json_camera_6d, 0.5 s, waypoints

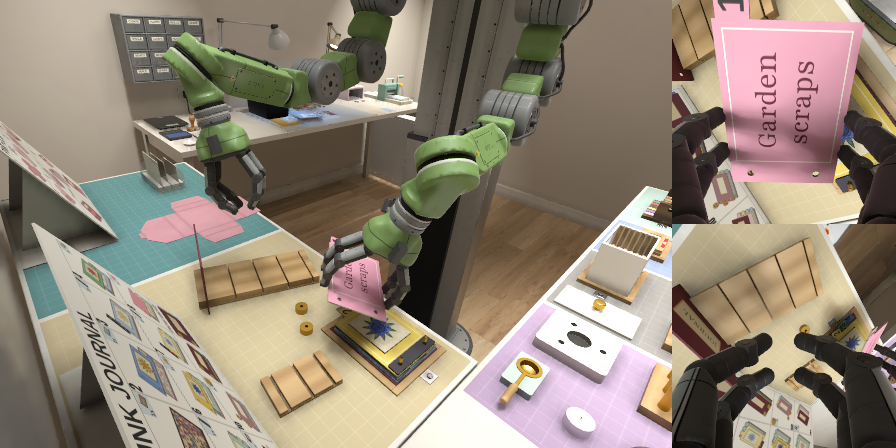R -176 -42 707, 26 91 34, 97 -24 -10, 19, tips 18 -18 147, 18 17 147, -18 17 147, -18 -17 147. L 37 104 638, -45 72 53, 89 37 26, 104, tips 18 61 147, 18 -60 147, -18 -59 146, -18 60 146. Base. Camera 518, 5 -87 -49
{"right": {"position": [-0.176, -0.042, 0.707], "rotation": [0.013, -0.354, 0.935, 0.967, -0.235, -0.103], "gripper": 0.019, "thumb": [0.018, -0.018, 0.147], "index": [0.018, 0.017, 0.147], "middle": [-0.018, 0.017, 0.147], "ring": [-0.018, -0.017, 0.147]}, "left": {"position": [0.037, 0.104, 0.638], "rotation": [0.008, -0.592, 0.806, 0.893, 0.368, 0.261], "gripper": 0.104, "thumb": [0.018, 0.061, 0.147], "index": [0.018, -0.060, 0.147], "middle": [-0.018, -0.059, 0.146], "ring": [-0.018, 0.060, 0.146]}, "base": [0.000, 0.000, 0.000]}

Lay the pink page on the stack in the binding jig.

{"right": {"position": [-0.277, -0.029, 0.726], "rotation": [-0.378, -0.465, 0.801, 0.925, -0.159, 0.344], "gripper": 0.019, "thumb": [0.018, -0.018, 0.147], "index": [0.018, 0.017, 0.147], "middle": [-0.018, 0.017, 0.147], "ring": [-0.018, -0.017, 0.146]}, "left": {"position": [0.075, 0.143, 0.655], "rotation": [-0.602, -0.453, 0.657, 0.790, -0.222, 0.571], "gripper": 0.090, "thumb": [0.018, 0.057, 0.147], "index": [0.018, -0.051, 0.148], "middle": [-0.018, -0.049, 0.148], "ring": [-0.018, 0.051, 0.148]}, "base": [0.001, 0.000, 0.000]}
